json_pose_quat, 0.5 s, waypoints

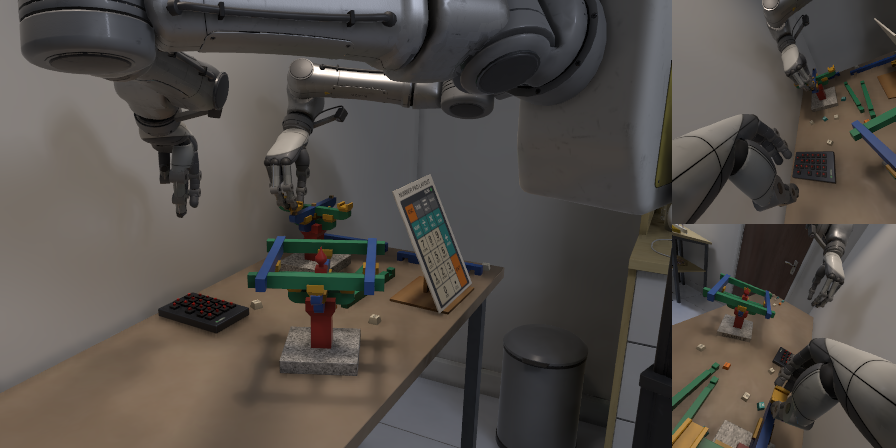R 690 32 951, -14 -1 -99, -30 95 3, 19, tips 16 32 134, 26 68 135, 7 69 135, -11 47 60. L 577 338 1025, 0 0 -100, -79 62 0, 36, tips 14 -25 134, 26 -76 135, 7 -77 135, -10 -44 71. Base. Camera -317 814 1288, 72 -64 -29, -66 -75 0
{"right": {"position": [0.690, 0.032, 0.951], "rotation": [0.070, 0.153, -0.986, -0.004], "gripper": 0.019, "thumb": [0.016, 0.032, 0.134], "index": [0.026, 0.068, 0.135], "middle": [0.007, 0.069, 0.135], "ring": [-0.011, 0.047, 0.060]}, "left": {"position": [0.577, 0.338, 1.025], "rotation": [0.001, -0.437, 0.900, -0.001], "gripper": 0.036, "thumb": [0.014, -0.025, 0.134], "index": [0.026, -0.076, 0.135], "middle": [0.007, -0.077, 0.135], "ring": [-0.010, -0.044, 0.071]}, "base": [0.000, 0.000, 0.000]}

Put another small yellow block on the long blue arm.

{"right": {"position": [0.690, 0.033, 0.942], "rotation": [0.070, 0.152, -0.986, -0.003], "gripper": 0.004, "thumb": [0.015, 0.046, 0.130], "index": [0.025, 0.060, 0.133], "middle": [0.007, 0.062, 0.133]}, "left": {"position": [0.577, 0.339, 1.025], "ring": [-0.010, -0.044, 0.070]}}
